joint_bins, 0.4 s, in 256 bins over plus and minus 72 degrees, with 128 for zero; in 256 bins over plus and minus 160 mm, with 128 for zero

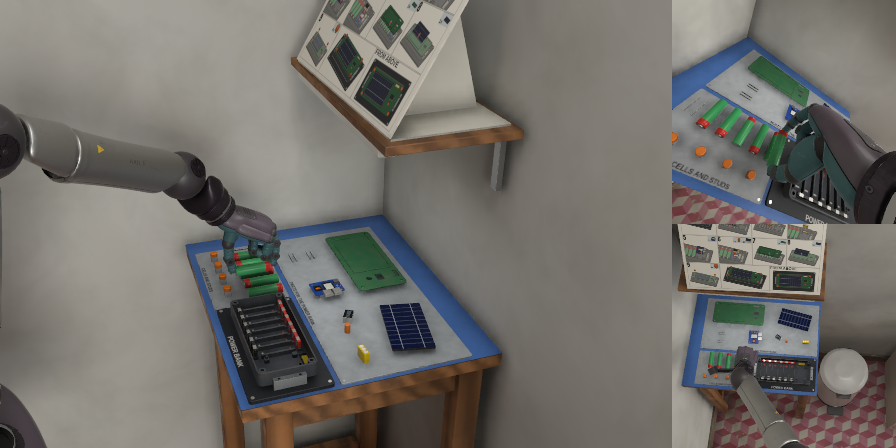R joints -6 18 11 100 -37 33 61, 585 107 69, 5 9 -100, 95 -31 2, 40, tips 15 8 124, 15 82 125, 6 45 63, -10 42 56, -22 42 51. Torso joints 485. Base. Camera -9 -928 771, 53 71 -47, 80 -60 0

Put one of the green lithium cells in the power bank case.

135 122 125 138 128 123 119 66 128 128 128 128 128 128 128 128 128 128 128 128 128 128 128 128 128 128 128
